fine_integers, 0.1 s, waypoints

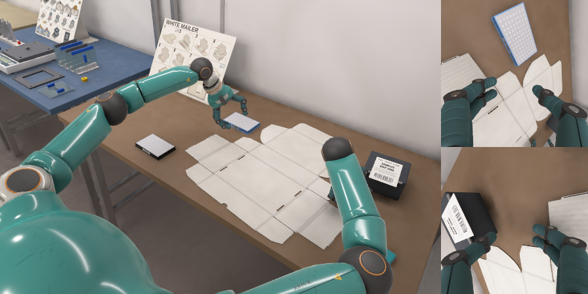R 735 -281 895, 50 -17 -85, -81 27 -53, 59, tips 0 -39 145, 12 38 146, -12 38 146. L 773 172 947, 43 -28 -86, 71 -49 51, 59, tips 0 39 146, 12 -37 147, -12 -37 147. Base. Camera -45 -407 1577, 63 49 -60, 63 -78 1
73483,-28053,89525,-16083,22306,-6363,5940,0,-3883,14532,1151,3767,14629,-1152,3767,14629,77349,17170,94674,23402,12373,3541,5893,0,3888,14563,1151,-3714,14667,-1152,-3714,14667,0,0,0

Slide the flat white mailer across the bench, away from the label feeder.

73607,-28214,88337,-16148,22212,-6358,6007,0,-3818,14525,1152,3805,14633,-1152,3805,14633,79424,17748,89343,23071,12659,3643,5969,0,3921,14528,1152,-3748,14671,-1152,-3749,14671,23,1,6
